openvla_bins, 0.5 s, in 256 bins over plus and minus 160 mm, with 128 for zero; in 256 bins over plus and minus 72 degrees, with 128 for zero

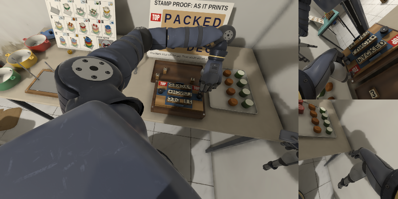R 420 184 399, 0 50 87, 83 -48 28, 96, tips 15 -12 123, 21 106 124, 4 106 125, -13 107 122, -28 104 102. L 237 -53 571, 0 50 87, 24 -84 48, 17, tips 16 -23 124, 16 -66 124, 6 -43 74, -10 -40 66, -21 -39 59. Base. Head 56 60. Camera 548, 0 -50 -87

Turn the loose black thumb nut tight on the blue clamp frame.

128 128 128 128 128 128 255 128 128 128 128 128 128 128 128 128 128 128 128 128 128 128 136 132 127 128 128 128 60 128 128 128 127 124 128 128 128 128 128 128 128 128 128 128 128 128 128 128 128
